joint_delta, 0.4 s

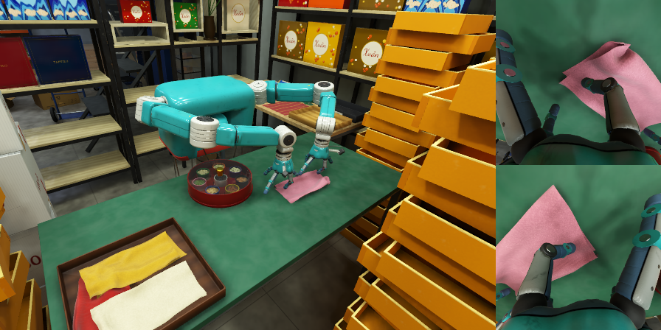R joints 100 9 -82 63 -87 79 67, 487 82 26, 6 4 -100, -99 -11 -6, 97, tips 0 -15 123, 96 0 108, 0 96 108, -92 0 112. L joints 84 66 -80 101 -86 80 50, 485 285 28, -1 0 -100, 100 -4 -1, 58, tips 0 15 123, 96 0 108, 0 -56 123, -97 0 108. Torso joints 315. Base. Camera 1097 -560 648, -68 52 -52, 59 81 4

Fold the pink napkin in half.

R504506505478507510465502t500500501i500500500m500502498r494500494 L511468503423541543444499i501500499m500500500r499500500 B500500500
